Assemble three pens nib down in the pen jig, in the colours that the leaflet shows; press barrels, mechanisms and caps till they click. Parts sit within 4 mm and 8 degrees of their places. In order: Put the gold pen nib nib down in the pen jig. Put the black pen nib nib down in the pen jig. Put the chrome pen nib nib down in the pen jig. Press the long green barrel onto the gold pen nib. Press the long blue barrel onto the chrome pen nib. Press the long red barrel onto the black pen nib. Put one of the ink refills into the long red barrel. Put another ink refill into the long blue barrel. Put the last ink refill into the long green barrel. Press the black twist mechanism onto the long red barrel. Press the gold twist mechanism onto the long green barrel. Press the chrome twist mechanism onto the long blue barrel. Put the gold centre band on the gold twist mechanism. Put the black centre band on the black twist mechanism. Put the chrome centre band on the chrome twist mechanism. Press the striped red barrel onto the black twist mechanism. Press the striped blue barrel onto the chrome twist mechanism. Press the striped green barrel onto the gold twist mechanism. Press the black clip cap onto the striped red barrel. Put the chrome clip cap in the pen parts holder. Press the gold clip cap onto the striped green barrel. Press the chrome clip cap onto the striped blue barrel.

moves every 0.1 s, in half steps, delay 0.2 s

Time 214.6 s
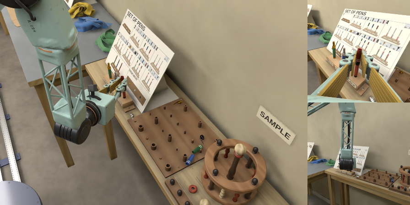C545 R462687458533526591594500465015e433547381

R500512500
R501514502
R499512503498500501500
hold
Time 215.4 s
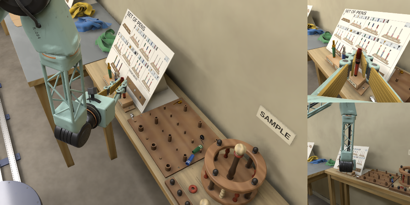C545 R462688458534524591594499465015e435550381

R500496500
R500492500
R500492500
hold
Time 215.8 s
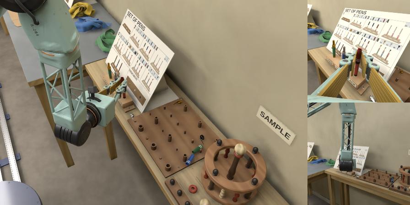C545 R462687458534525591594500465015e434548381

hold
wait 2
R500502500
R500506500
R500506500
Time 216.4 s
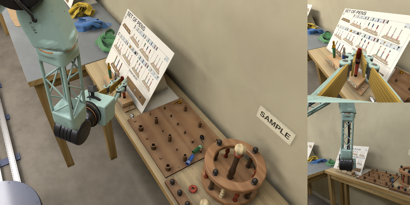C545 R462687458534525591594500465015e433547381

R500506500500500500510
R500502500500500500509
hold
hold
